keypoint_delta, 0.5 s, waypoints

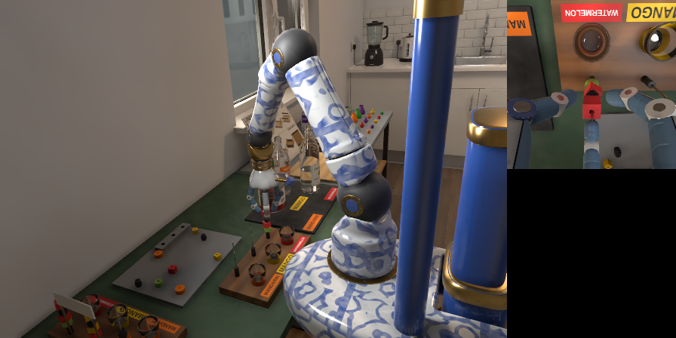R -14 581 1022, 0 100 0, -85 0 -52, 38, tips 0 -27 147, 24 14 146, -23 14 147. Base. Camera 707, -4 39 92, 100 9 0

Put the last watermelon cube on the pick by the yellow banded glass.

R465465486503500504496500497t500500500i500500500m500500500 B500500500
